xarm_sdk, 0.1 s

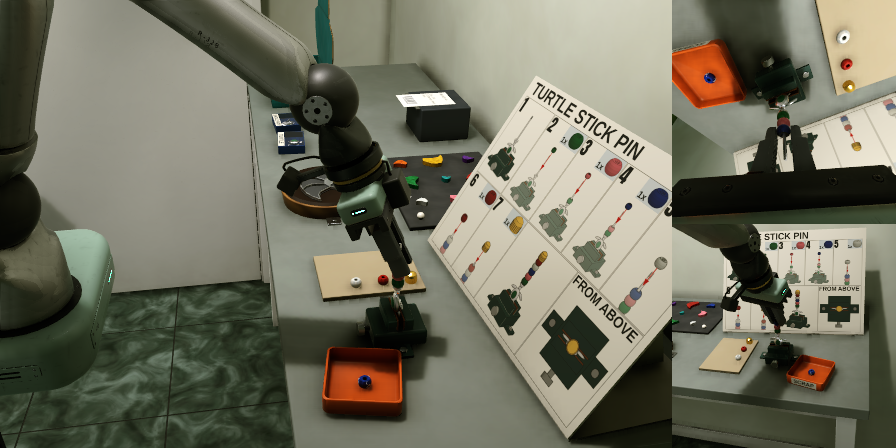R 559 -188 993, 40 -14 -91, 34 94 1, 15. Camera 375 -838 1436, 14 85 -50, 99 -16 0
arm.set_servo_cartesian([558.7, -187.5, 993.0, 179.6, 24.7, 160.1])
arm.set_gripper_position(118)

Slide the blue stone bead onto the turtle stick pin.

arm.set_servo_cartesian([558.7, -187.5, 993.2, 179.9, 24.7, 160.2])
arm.set_gripper_position(95)
